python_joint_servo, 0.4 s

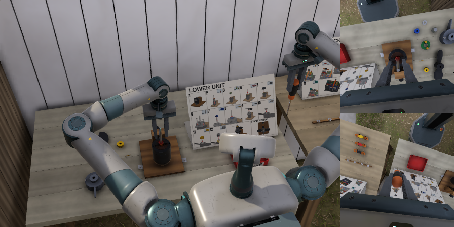R joints 125 64 -95 101 -69 112 -142, 511 -432 1200, 0 1 -100, -5 100 1, 29. L joints 103 32 -92 106 -78 92 -111, 567 123 1039, 0 1 -100, 10 100 1, 33. Torso joints 684. Camera -557 356 2287, 69 -17 -70, -27 -96 -3
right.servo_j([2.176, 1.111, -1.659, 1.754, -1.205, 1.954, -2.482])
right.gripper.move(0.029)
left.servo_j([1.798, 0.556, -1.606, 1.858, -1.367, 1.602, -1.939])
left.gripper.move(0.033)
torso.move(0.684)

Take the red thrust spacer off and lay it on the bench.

right.servo_j([2.177, 1.112, -1.659, 1.753, -1.204, 1.955, -2.483])
right.gripper.move(0.000)
left.servo_j([1.741, 0.563, -1.643, 1.886, -1.434, 1.546, -1.925])
